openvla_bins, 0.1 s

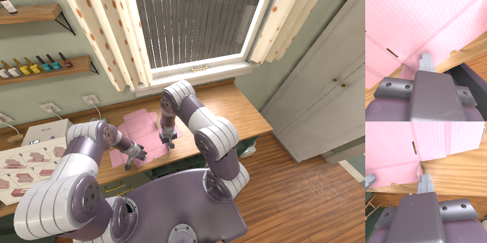R -90 143 830, -6 61 79, 88 -34 33, 0. L -248 230 815, 12 52 85, 92 25 -29, 0. Base. Camera 813, 0 -58 -81

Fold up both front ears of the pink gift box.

120 135 131 126 125 131 0 128 128 128 128 128 128 1 128 128 128
